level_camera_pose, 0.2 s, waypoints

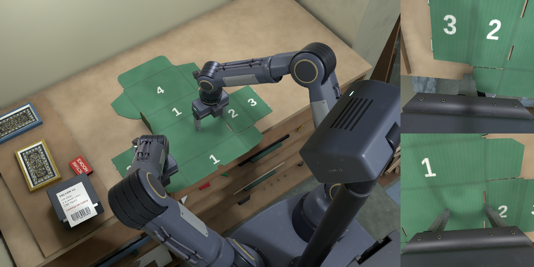R 25 1224 859, 0 100 1, 83 0 55, 85. L -128 1227 618, 0 100 -1, 83 0 56, 0. Base. Camera 1239, -1 83 55, 100 1 0
R506806465500600501583500555085 L468807404500600499583500556000 B500500500

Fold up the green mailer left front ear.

R507809464500600500583500555085 L469807406500600499583500556000
